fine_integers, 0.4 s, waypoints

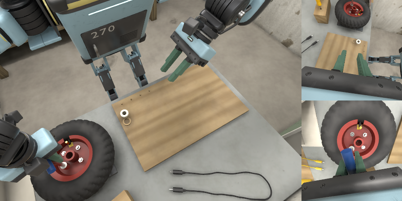R 471 -347 149, 0 1 -100, -24 97 1, 17. L 426 38 234, 0 -67 -74, -100 0 0, 30. Base. Camera 675 -144 620, -44 21 -87, 48 87 -3
47115,-34656,14859,-3743,31145,107,1711,42619,3804,23380,17929,-17868,6968,2986,0,0,0

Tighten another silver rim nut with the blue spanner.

47121,-34675,14273,-3756,31163,168,0,42617,3806,23390,17928,-17867,6966,2986,3,2,1
